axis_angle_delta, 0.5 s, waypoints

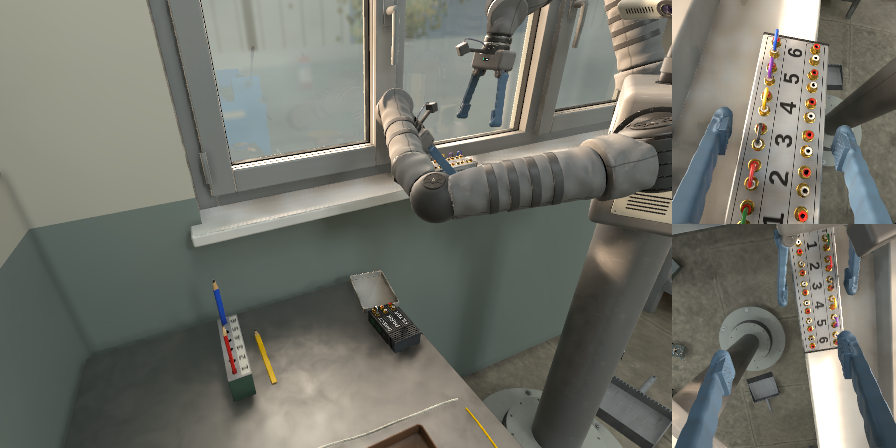R 396 21 1210, 9 13 -99, 84 -53 1, 108. L 483 40 1058, -34 -55 -77, -85 53 0, 105. Camera 137 1042 1428, 52 -71 -47, -82 -57 -5

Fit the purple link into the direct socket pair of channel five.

right position: -0.7 0.4 0.1; rotation: 0.39 0.88 0.25 0.3; gripper: 12.4
left position: 0.1 0.0 0.0; rotation: -0.86 0.50 0.06 0.1; gripper: 6.5
